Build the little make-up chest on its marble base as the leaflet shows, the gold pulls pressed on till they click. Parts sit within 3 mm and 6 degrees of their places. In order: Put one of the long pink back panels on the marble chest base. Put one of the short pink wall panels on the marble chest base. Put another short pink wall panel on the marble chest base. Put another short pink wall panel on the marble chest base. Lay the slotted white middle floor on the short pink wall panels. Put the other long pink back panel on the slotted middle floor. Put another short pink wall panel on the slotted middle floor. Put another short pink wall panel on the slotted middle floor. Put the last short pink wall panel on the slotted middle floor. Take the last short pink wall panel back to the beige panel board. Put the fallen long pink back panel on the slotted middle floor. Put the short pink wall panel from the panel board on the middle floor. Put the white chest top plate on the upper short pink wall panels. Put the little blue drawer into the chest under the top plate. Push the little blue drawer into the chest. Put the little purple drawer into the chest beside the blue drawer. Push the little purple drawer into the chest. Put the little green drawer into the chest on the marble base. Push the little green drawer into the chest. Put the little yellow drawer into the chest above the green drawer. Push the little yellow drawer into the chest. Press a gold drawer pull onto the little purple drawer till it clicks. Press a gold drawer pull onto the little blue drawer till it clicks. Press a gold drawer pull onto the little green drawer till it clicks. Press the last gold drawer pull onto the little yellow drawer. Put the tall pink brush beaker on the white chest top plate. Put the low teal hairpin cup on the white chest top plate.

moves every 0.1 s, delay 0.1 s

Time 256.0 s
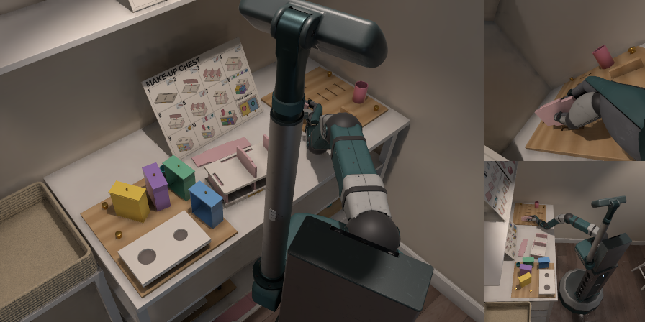C546 R552784596438517576577498563003t515537624i521555625m505555625e565711480

R501510498
R501508499
R500506499500500500500
R500506499
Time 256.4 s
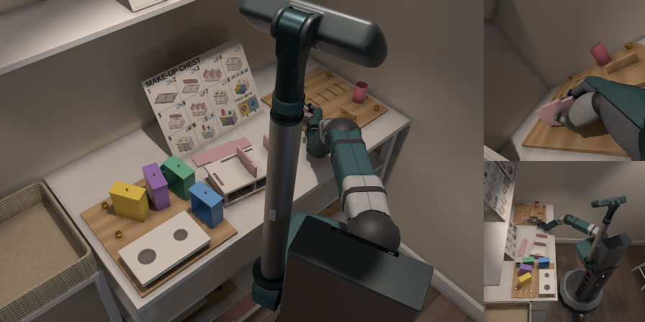C546 R553788595438516577578498563003t515537624i521555625m505555625e565715480

hold
R501502500
hold
hold
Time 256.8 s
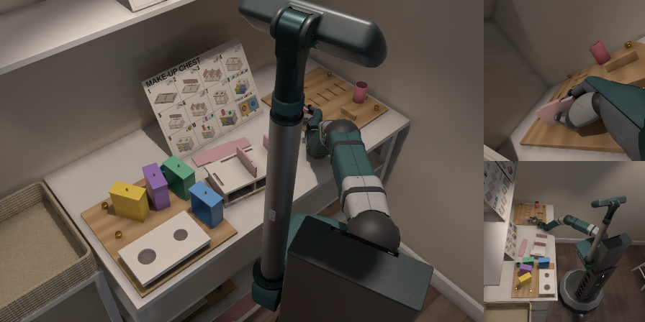C546 R553789595438517577578498563003t515537624i521555625m505555625e565716480

hold
Rt500511496i499494498m500495497
Rt500504499i500498499m500498499
Rt500499500i500501500m500501500
Rt500497500i500503500m500503500
Rt500495500i500505500m500505500
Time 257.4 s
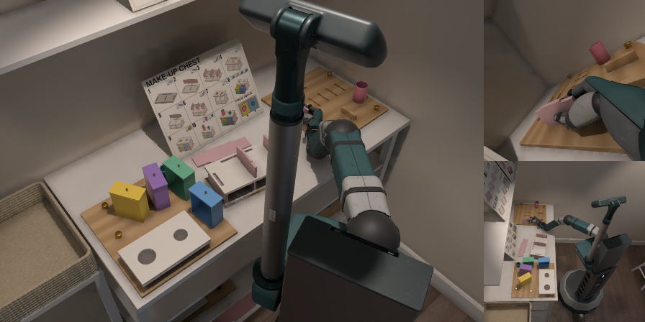C546 R553789595438516577578498563005t516536624i521556625m504555625e565716480

Rt500489500i500511500m500512500
Rt500492500m500510500
hold
Rt500499500
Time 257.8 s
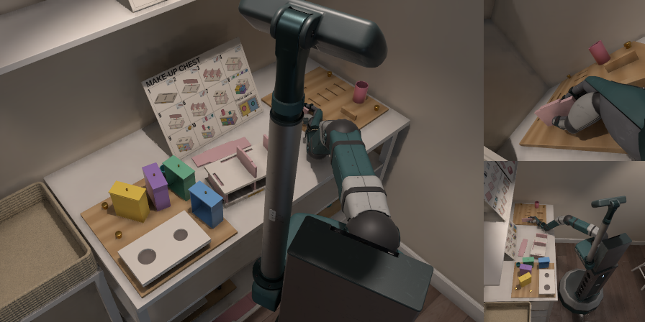C546 R553789595438517577578498563024t515527624i521565625m504566625e565716480

hold
hold
hold
R500492499t500488500i500512500m500512500
R500482500t500477500i500524500m500518501
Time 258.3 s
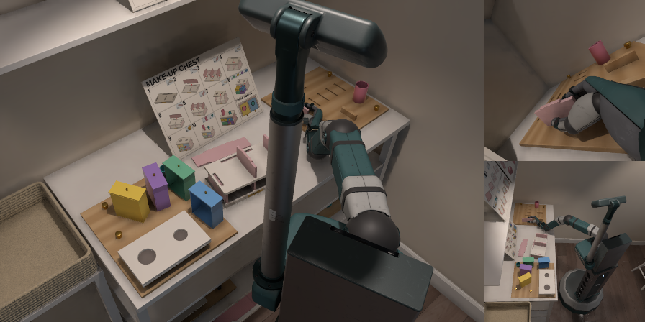C546 R553789595438517577578498563027t515525624i521568625m504568625e565716480

R499470500i500521500m500519500
R497465499500499499500m500514500
R492470497498498496500
R484479494496497492500t500498500
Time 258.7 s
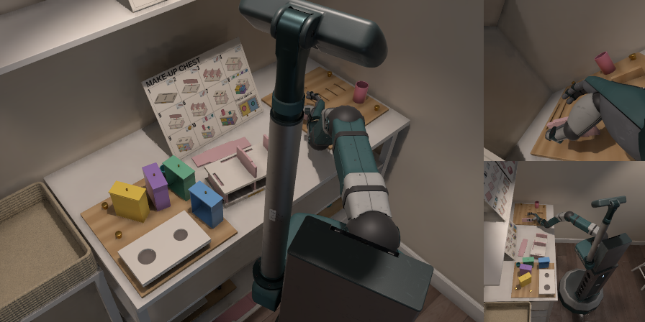C546 R553776595438518577577497563071t515504624i521591625m504590626e565705480

R471488490493494487500
R459493485491491481500
R454495481490488477500
R451495478489486476500
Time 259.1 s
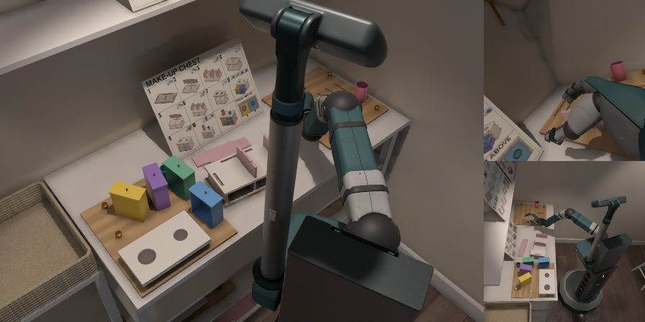C546 R539772589437540566568487572074t515502624i521591625m504591626e560691478

R450497476489484475500
R451498476490483475500
R451501475491481475500
R452503473492480476500
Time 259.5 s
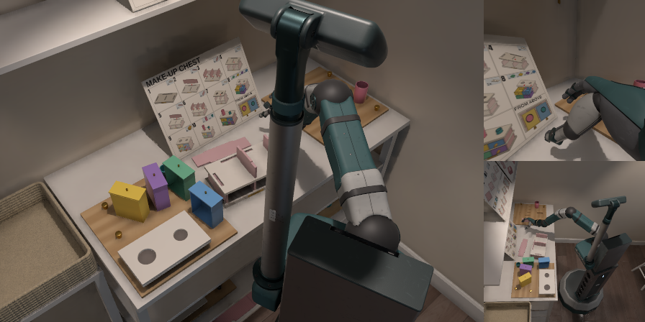C546 R519772578445571543541478588074t515502624i521591625m504591626e552678473

R454505472492479477500
R456508471493478477500
R457511470493477477500
R458513469493476478500
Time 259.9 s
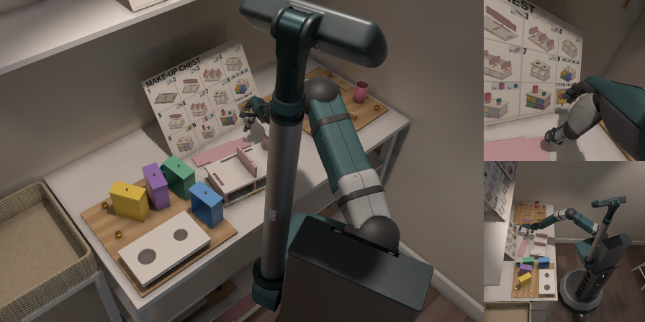C546 R500776564465592519503480598074t515502624i521591625m504591626e543673468

R461513469494477480500
R465512471495478482500
R472511475496481485500
R478509480497485489500
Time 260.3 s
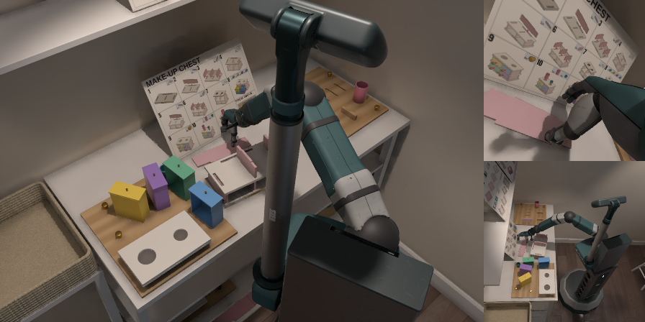C546 R486782551491599504465493593074t515502624i521591625m504591626e534673465

R485505486498490493500
R490502491499493496500
R496501495
hold
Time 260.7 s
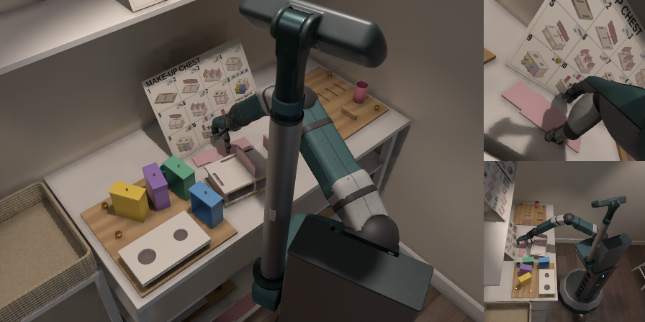C546 R480785545500600501451500587074t515502624i521591625m504591626e530675463

R499500500500500500500
hold
R500501500
R500505500
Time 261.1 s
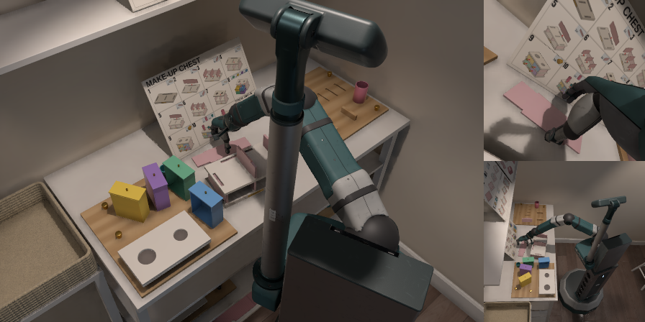C546 R480785545501600500451500587074t515502624i521591625m504591626e530675463

R500510500
R500515501
R499517501501500501500
R499515500
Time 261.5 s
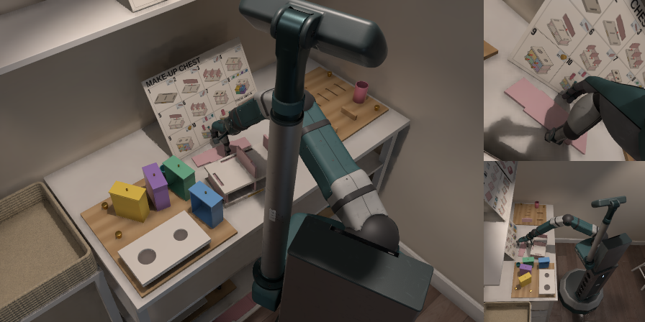C546 R480790546500600501451500587074t515502624i521591625m504591626e529678464

R500511500
R500507500
R501505500
R500502500
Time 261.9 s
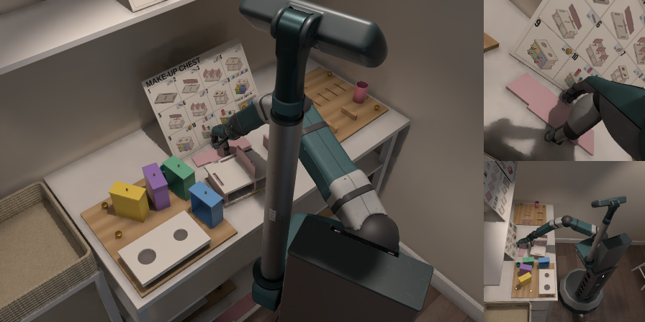C546 R480794546500600501451499587074t515502624i521591625m504591626e528682465

R500501500
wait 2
Rt500505500i500495500m500495500
hold
Ri500495500
Rt500505500i500495500m500495500
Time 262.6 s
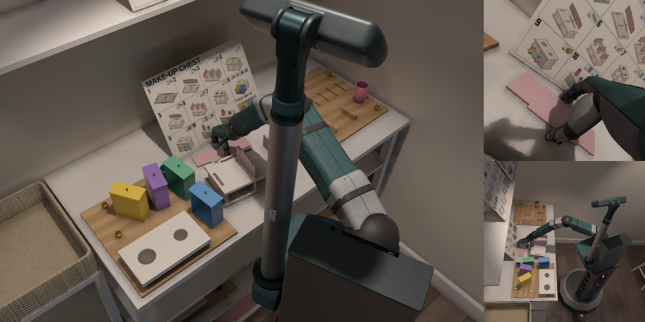C546 R480795546500600501451499587069t515504624i521587625m504588625e528682466

Rt500505500i500495500m500495500
Rt500505500i500495500m500495500
Rt500505500i500495500m500495500
Rt500505500i500501500m500495500
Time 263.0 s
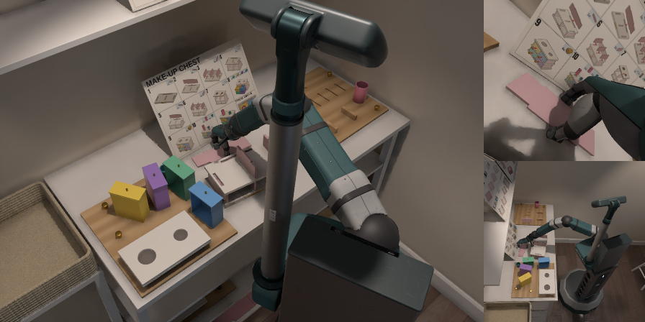C546 R480795546500600501451499587060t515507624i521582625m504583625e528682466

Rt500505500i500501500m500495500
Rt500501500i500499500m499500500
Rt500507500i500494500m500498499
Rt501514499i500491499m500496499
Rt501518499i500490499m500494499
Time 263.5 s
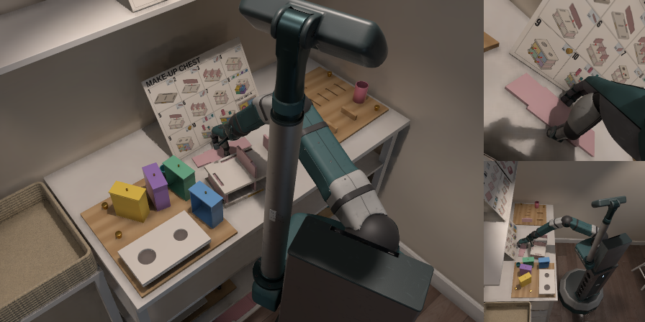C546 R480795546500600501451499587057t515508624i521580625m504581625e528682466

hold
Rt501518499i500489499m500494499
hold
Rt501518498
Rm500494499
hold
R500499500
R500495500
R500491500t501516499i499490499
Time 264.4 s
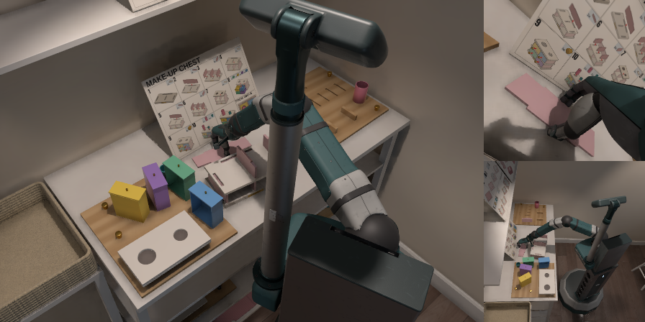C546 R480794546500600501451499587054t515510624i522579625m504579625e528682465

R500489500i499494499m500495500
R500487500i500496500m500495500
R500487500t500503500i500495500m500495500
R500491500t499501501i500498501m500496501
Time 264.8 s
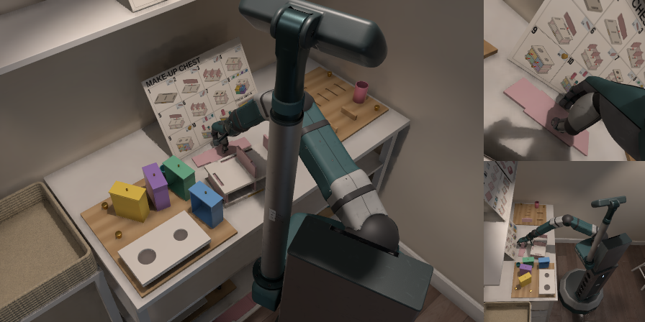C546 R480789546500600501451499587029t516526623i521568624m504572624e529678464

R500496500t499501501i500498501m500497501
Rt499502501i500497501m500496501
Rt500504500i500496500m500495500
Rt500505500i500494500m500495500
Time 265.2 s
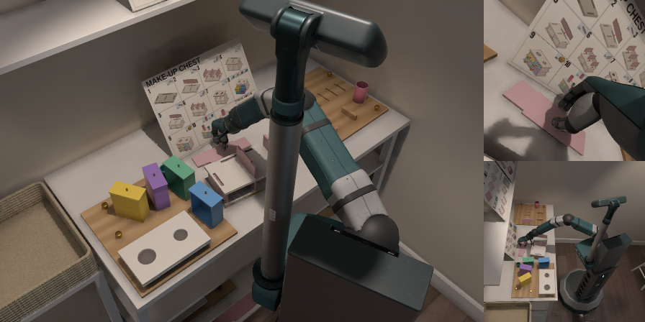C546 R480787546500600501451499587023t515527624i521564626m504567625e529677464

Rt500505500i500494500m500494500
Rt500504500i500495500m500495500
Rt500504500i500494500m500494500
Rt500504500i500494500m500494500
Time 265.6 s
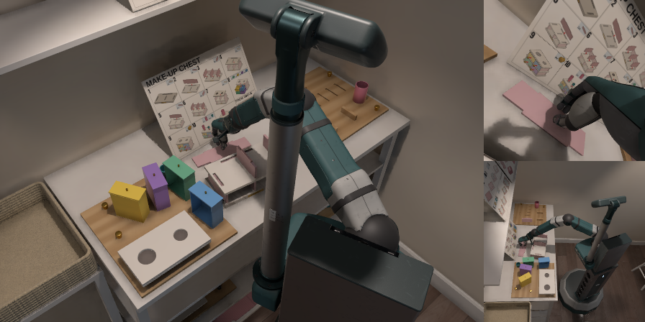C546 R480787546500600501451499587011t515533624i521558626m504560626e529677464

Rt500505500i500494500m500494500
Rt500505500m500494500
Rt500492500i500511500m500511500
Rt500478500i500523500m500524500
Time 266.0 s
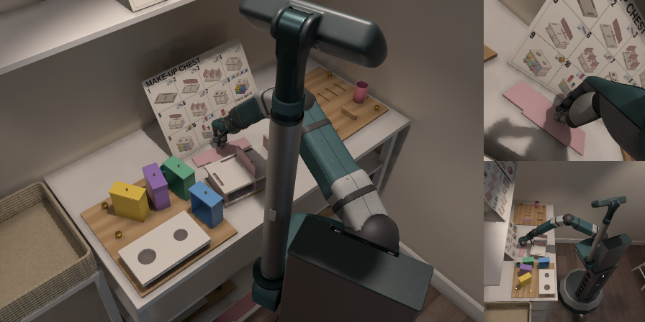C546 R480787546500600501451499587000t516538625i521552626m504553626e529677464

Rt500467500i500536499m500530500
Rt500472499i500529499m500527499
Rt500483499i500518499m500517499
hold
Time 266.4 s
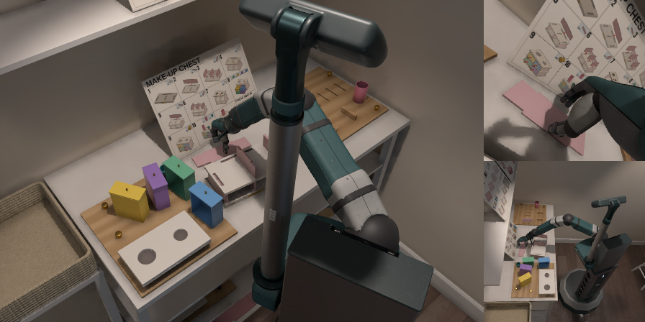C546 R480787546500600501451499587059t516509625i521584626m504583626e529677464

hold
hold
hold
hold
R501505500
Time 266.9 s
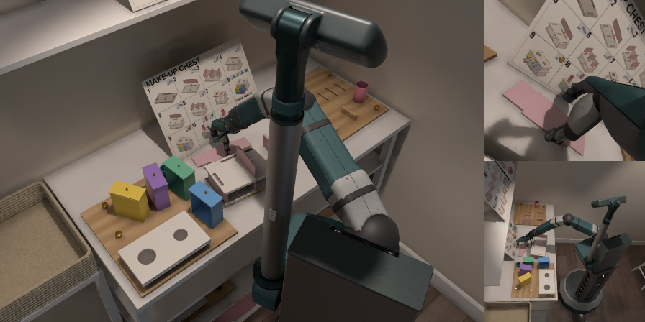C546 R480787546500600501451499587074t515502624i521591625m504591625e529677464

R501510500
R501514500
R501515499
R501512499
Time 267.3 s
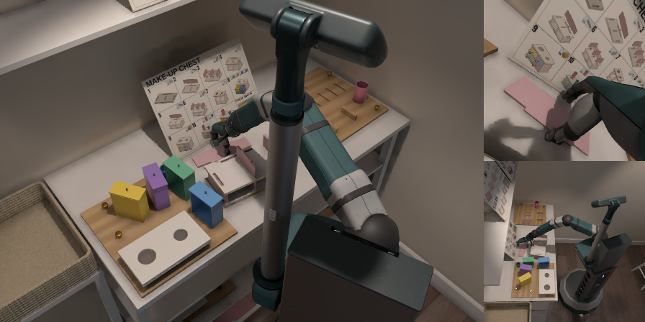C546 R480792546500600501451499587074t515502624i521591625m504591625e529679465

R500508500
R500505500
R500504500
hold
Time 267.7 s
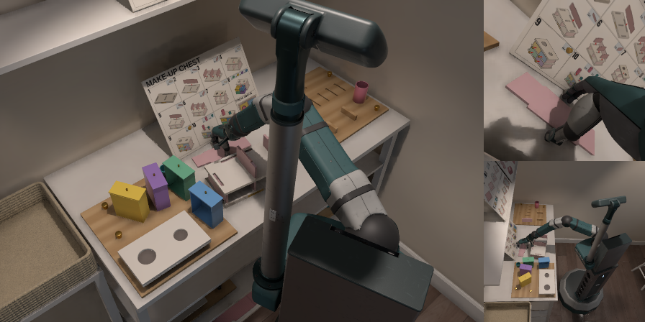C546 R480795546500600501451499587074t515502624i521591625m504591625e528682466

hold
R503499501500500500500
R507495503500501500500t499501501m500501501
R517494510500504501500
R527497515500506501500
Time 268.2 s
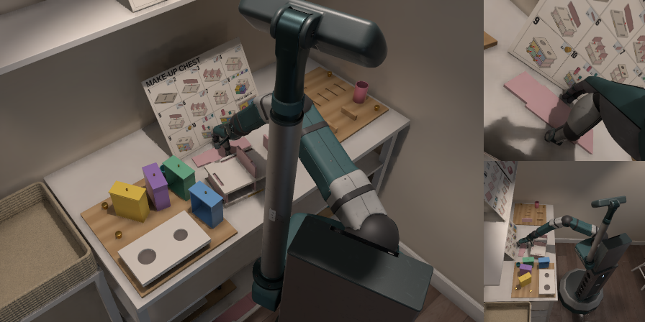C546 R481794546500600501452499588074t515502624i521591625m504591625e529681466

R532500516500506500500
R532500516500506500500
R524501511500504500500
R515503506500502500500
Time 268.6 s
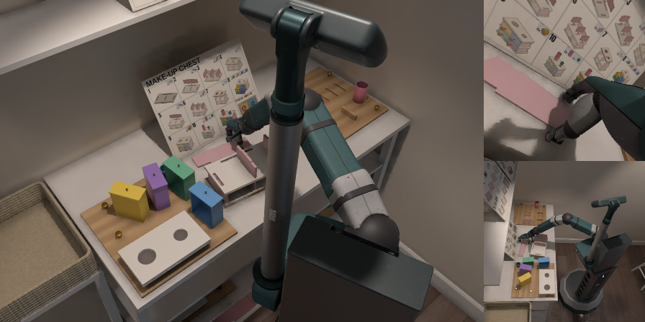C546 R494793553499600501460499592074t515502625i521591625m504592626e535681469

R508504504t501500500
R503504502
R501502500500500500500
Rt500501500i500498500m500499500
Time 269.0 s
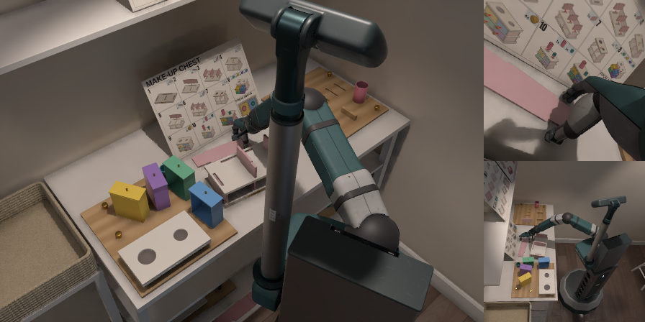C546 R498795555500600501462499592074t515502625i521591625m504591626e537682470

Rt500505500i500496500m500498499
hold
Rt500508500i500495500m500497500
Rt500510500i500494500m500496500
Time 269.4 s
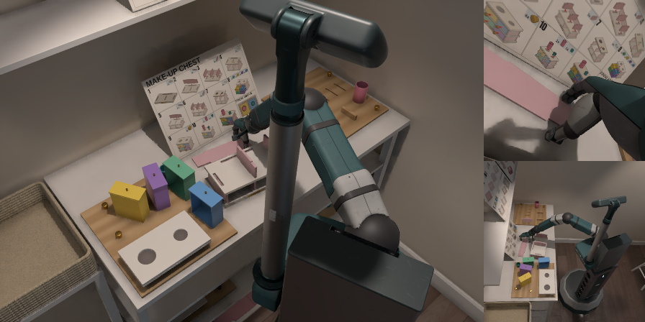C546 R498795555500600501462499593070t515503625i521587625m504590625e537682470

Rt500511500i500494500m500495500
Rt500511500i500494500m500495500
Rt500510500i500495500m500495500
Rt500510499i500494500m500495500
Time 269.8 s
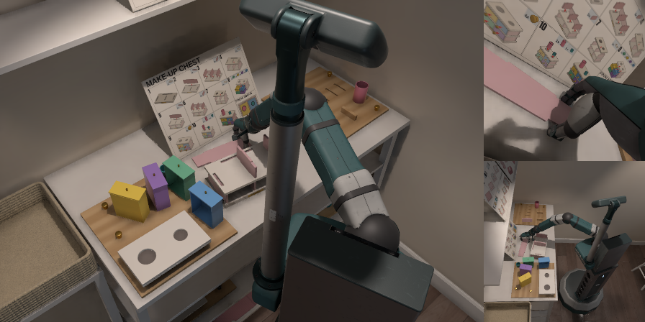C546 R498795555500600501462499593057t515511625i521580625m504584625e537682470

Rt500510499i500494500m500494500
Rt500510499i500494499m500494500
Rt501510499i500493499m500494500
Ri500493499
Rt501511499
